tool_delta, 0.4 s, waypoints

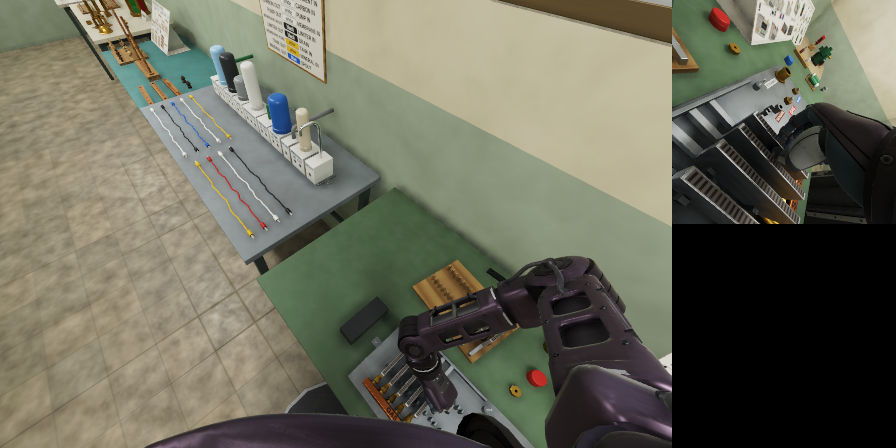R 222 722 42, -7 98 -16, 71 -6 -70, 4, tips 14 34 102, 19 51 104, 3 50 104, -9 34 55, -18 32 50. Base. Camera 795, 0 80 59, 100 0 0

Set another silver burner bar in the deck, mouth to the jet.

R500500500500500500502t500499500i500501500m500501500r500500500l501500500 B500500500
